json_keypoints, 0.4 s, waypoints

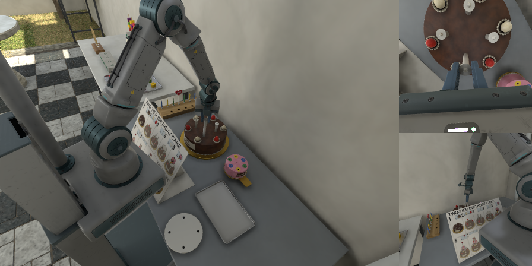R 530 0 208, 12 10 -99, 64 -76 0, 21. Base. Camera -86 -489 882, 54 46 -70, 69 -72 6
{"arm": {"points": [515.5, -11.6, 326.9, 516.4, 16.0, 208.4, 542.7, -15.3, 208.4]}, "base": [0.0, 0.0, 0.000]}

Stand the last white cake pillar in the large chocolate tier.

{"arm": {"points": [513.7, -11.4, 281.8, 515.8, 14.6, 163.2, 539.8, -13.8, 163.2]}}
